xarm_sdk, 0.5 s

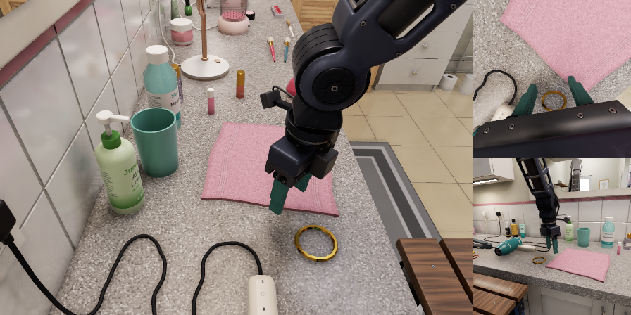R 335 484 56, 3 7 -100, 74 -67 -2, 60. Camera -38 580 453, 76 -2 -65, 0 -100 3
arm.set_servo_cartesian([335.3, 484.2, 55.7, -178.6, -4.4, 47.9])
arm.set_gripper_position(460)

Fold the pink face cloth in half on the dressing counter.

arm.set_servo_cartesian([374.9, 533.9, 50.4, -186.8, -0.3, 81.2])
